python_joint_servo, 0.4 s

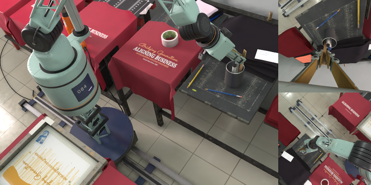R joints -20 37 115 97 23 -131, 778 411 189, 31 53 -79, -87 50 0, 15. Torso joints 233. Base. Camera 1091 -427 1127, -48 39 -79, 78 61 -17
arm.servo_j([-0.347, 0.647, 2.014, 1.696, 0.404, -2.295])
arm.gripper.move(0.015)
torso.move(0.233)
base.move(0.000, 0.000, 0.000)

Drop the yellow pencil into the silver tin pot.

arm.servo_j([-0.350, 0.647, 2.013, 1.697, 0.399, -2.294])
arm.gripper.move(0.029)
